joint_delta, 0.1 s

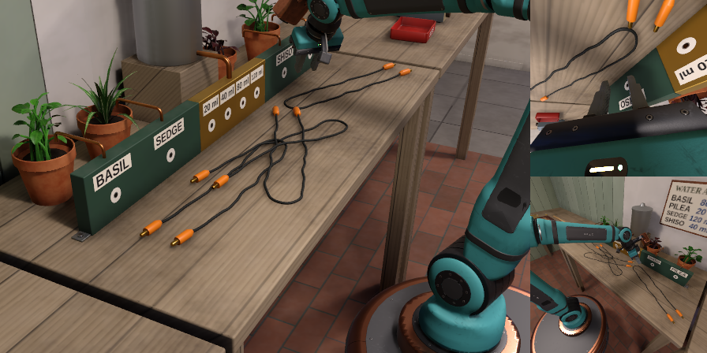R joints 19 -17 121 -18 47 34, 542 -217 102, 39 -38 -84, 69 72 -1, 31. Camera -23 1138 627, 39 -78 -49, -89 -45 1

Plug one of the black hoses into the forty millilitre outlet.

R386504522318520800500
